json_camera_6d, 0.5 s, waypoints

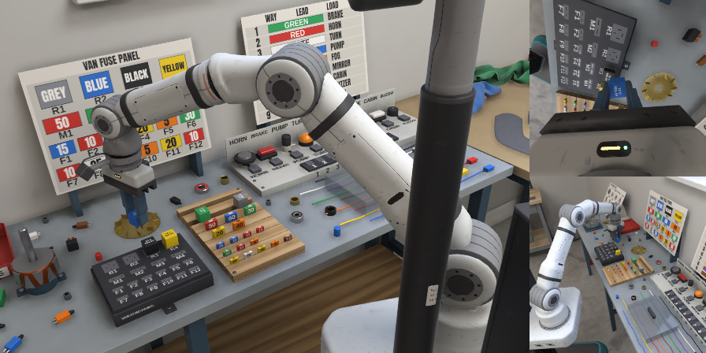R -268 81 1079, 6 87 50, -79 -27 55, 27. Camera 725, -5 -86 -50
{"arm": {"position": [-0.268, 0.081, 1.079], "rotation": [-0.613, 0.425, -0.667, -0.788, -0.267, 0.554], "gripper": 0.027}}

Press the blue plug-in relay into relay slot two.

{"arm": {"position": [-0.284, 0.137, 1.069], "rotation": [-0.835, 0.315, -0.451, -0.547, -0.390, 0.741], "gripper": 0.000}}
